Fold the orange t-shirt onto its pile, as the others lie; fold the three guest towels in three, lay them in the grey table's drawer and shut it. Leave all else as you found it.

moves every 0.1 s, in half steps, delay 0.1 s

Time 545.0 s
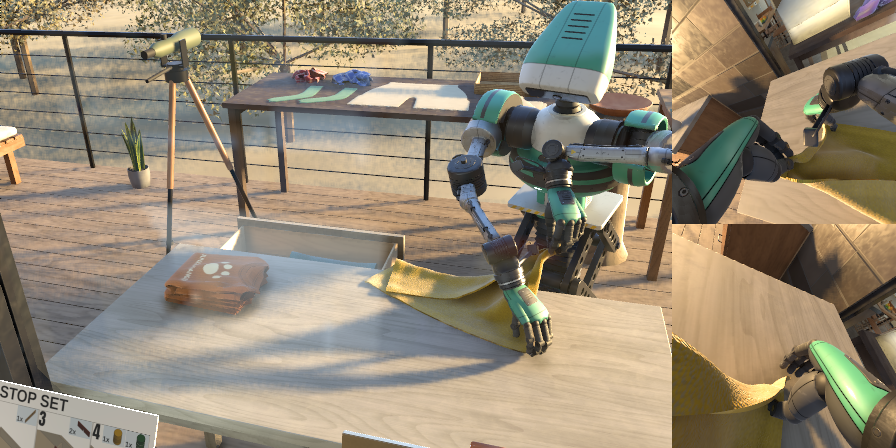C526 R603726549497600505559506420050t515514624i521579626m504579625r487580622l472582609e582665647 L621682580490599499485500599000t514460625i521445627m503445627r488453622l473451609e699627571

R500500500
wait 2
Rt500503500i500497500m500497500r500497500l500497500
R501500502t500505500i500495500m500495500r500495500l500494500
R501502502i500495500m500495500r500495500
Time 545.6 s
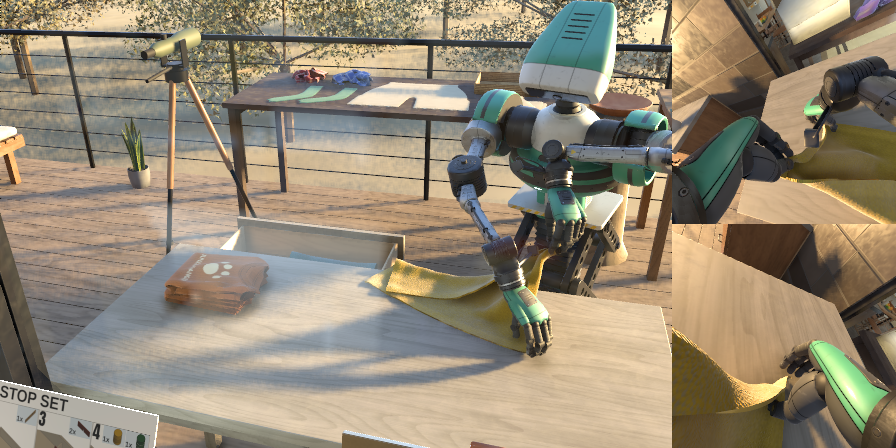C526 R603726549497600505560506420047t515516624i521578626m504578625r487579622l472580609e582665647 L621682580490599499485500599000t514460625i521445627m503445627r488453622l473451609e699627571

Rt500504500i500494500m500495500r500494500l500495500
Rt500504500i500494500m500495500r500494500l500495500
Ri500494500m500495500r500494500l500495500
Rt500504500i500494500m500495500r500494500l500495500
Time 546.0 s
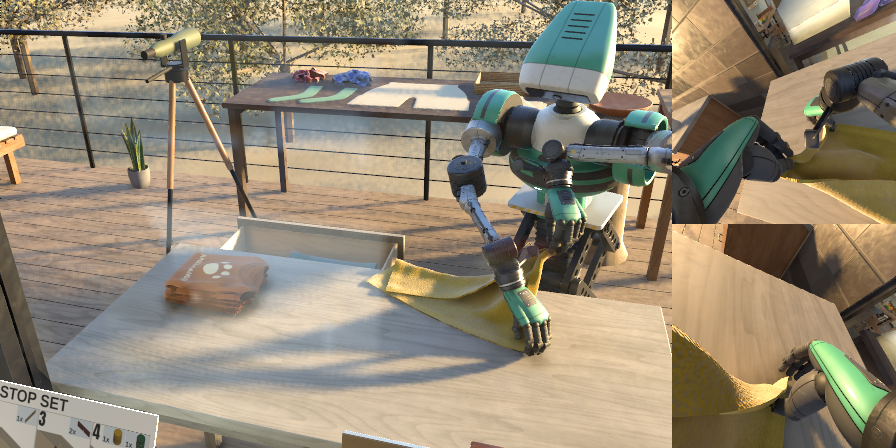C526 R603727549497600505559506420036t515520624i521571626m504572625r487572622l472574609e582665647 L621682580490599499485500599000t514460625i521445627m503445627r488453622l473451609e699627571

R501500502t500504500i500494500m500495500r500494500l500495500
Rt500504500i500494500m500495500r500494500l500495500
R500500500t500504500i500494500m500494500r500494500l500495500
Rt500504500i500494500m500494500r500494500l500495500
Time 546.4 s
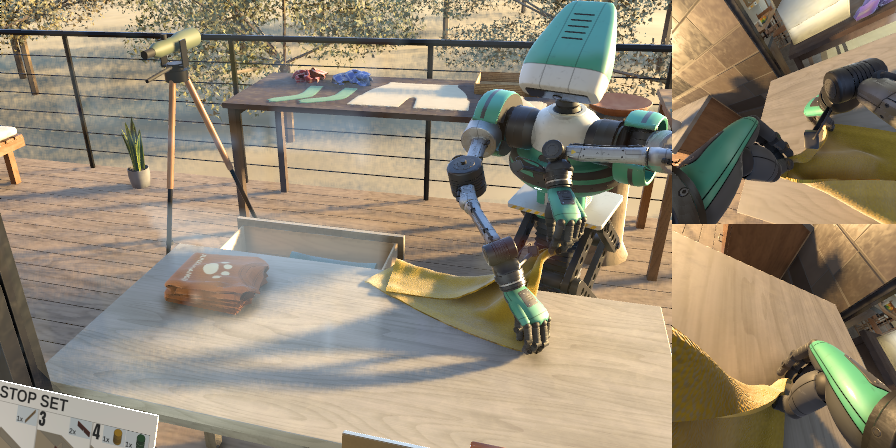C526 R603727549497600505560506420025t515525624i521564626m504566626r487565622l472568609e582665647 L621682580490599499485500599000t514460625i521445627m503445627r488453622l473451609e699627571

Rt500505500i500493500m500494500r500494499l500495500
Rt500505500i500493500m500494500r500494499l500495500
Rt500505500i500493500m500494500r500494500l500495500
Rt500505500i500493499m500494500r500495500l501495500
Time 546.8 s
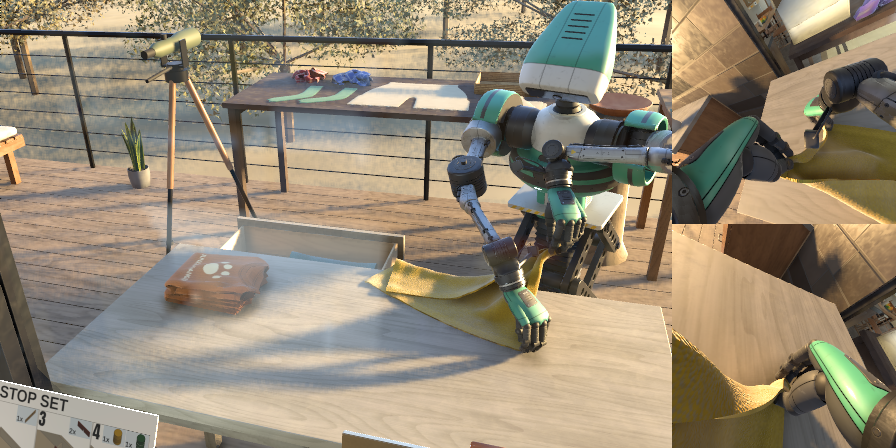C526 R603727549497600505559506420010t515531624i521555626m504557626r487556621l472560609e582665647 L621682580490599499485500599000t514460625i521445627m503445627r488453622l473451609e699627571

Rt500505500i500492498m500494500r500495500l501495500
Rt500505500m500494499r500495500l500495500
Rt500506500m500494500r500495500l500495500
Rt500507500l500495500
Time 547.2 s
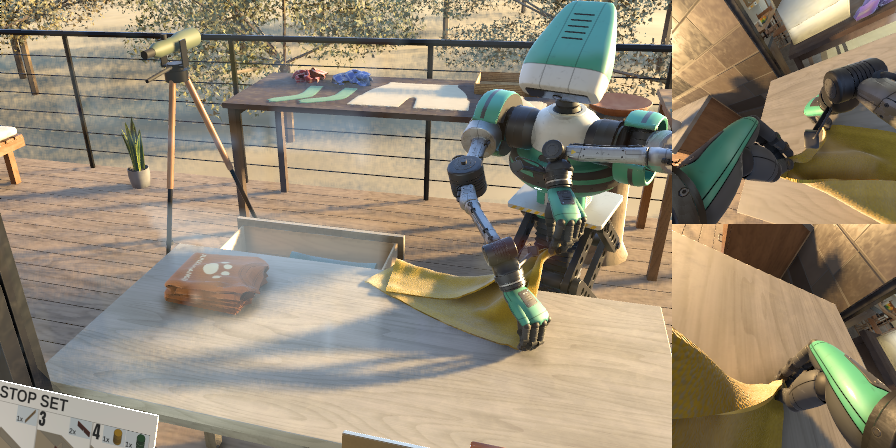C526 R603727549497600505560506420001t515534625i521550626m503551626r487550622l472554609e582665647 L621682580490599499485500599000t514460625i521445627m503445627r488453622l473451609e699627571

Rt500512496i499493497m501496498l500496500
Rt502528489i498485494m501491495
Rt505541479i497477489m502487493
Rt505543476i497475487m502486492
